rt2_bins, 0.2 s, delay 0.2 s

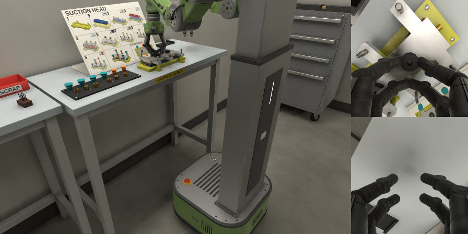R 444 -223 955, 0 0 -100, -64 77 0, 33, tips 19 -24 147, 18 25 147, -18 24 147, -18 -24 147. L 386 84 920, -1 0 -100, 72 69 0, 19, tips 18 17 146, 18 -17 146, -18 -5 141, -18 5 141. Base. Camera -509 877 1258, 60 -62 -51, -72 -69 -2

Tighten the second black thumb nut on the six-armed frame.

0 128 128 128 128 128 128 188 128 128 128 128 128 128 128 128 128 128 128 128 126 127 127 128 129 92 248 128 128 128 128 128 128 128 128 128 128 128 128 128 128 128
